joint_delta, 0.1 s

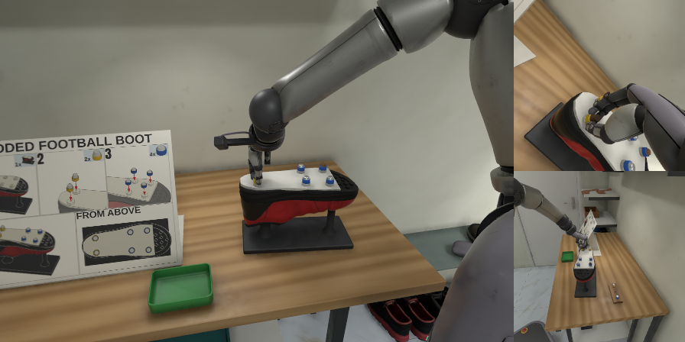R joints 153 4 23 106 -67 -48 101, 525 -106 185, 0 0 -100, 78 -62 0, 9, tips 11 29 104, 20 50 105, 5 52 105, -9 36 47. Torso joints 710. Base. Camera 101 304 510, 64 -61 -47, -70 -72 0

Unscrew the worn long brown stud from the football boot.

R512577499548413590382491t501515495i498490497m500491496r500500500 T501 B500500500
